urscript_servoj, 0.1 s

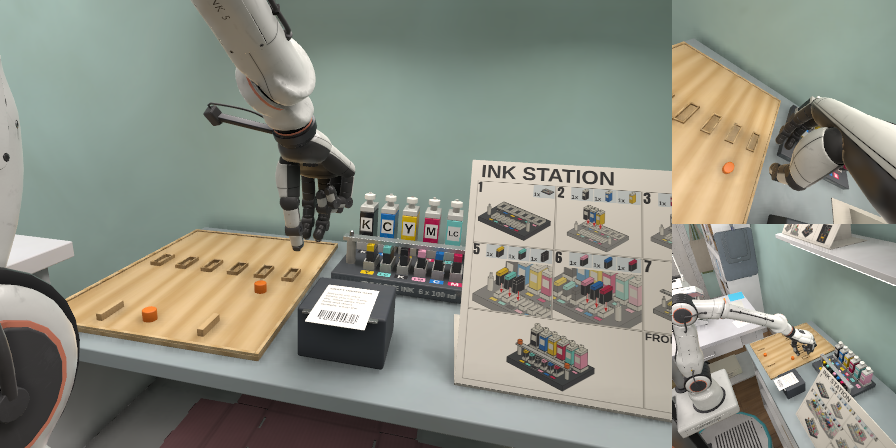R joints 4 5 118 -13 24 3, 628 -25 112, 0 -1 -100, 99 -13 0, 38, tips 21 36 177, 33 95 178, 9 96 178, -14 57 94, -30 55 85. Torso joints 472. Base. Camera -72 -251 347, 93 23 -28, 24 -97 2
servoj([0.0645, 0.0786, 2.0587, -0.2327, 0.4218, 0.0608])
rq_move(184)
set_thumb([0.021, 0.036, 0.177])
set_index([0.033, 0.095, 0.178])
set_middle([0.009, 0.096, 0.178])
set_ring([-0.014, 0.057, 0.094])
set_little([-0.030, 0.055, 0.085])
set_torso([0.472])
set_base([0.000, 0.000, 0.0000])

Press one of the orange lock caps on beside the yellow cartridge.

servoj([0.0142, 0.0710, 2.1128, -0.3453, 0.3808, 0.2359])
rq_move(206)
set_thumb([0.022, 0.042, 0.175])
set_index([0.033, 0.091, 0.177])
set_middle([0.009, 0.092, 0.177])
set_ring([-0.014, 0.058, 0.093])
set_little([-0.030, 0.056, 0.083])
set_base([0.000, 0.000, 0.0003])
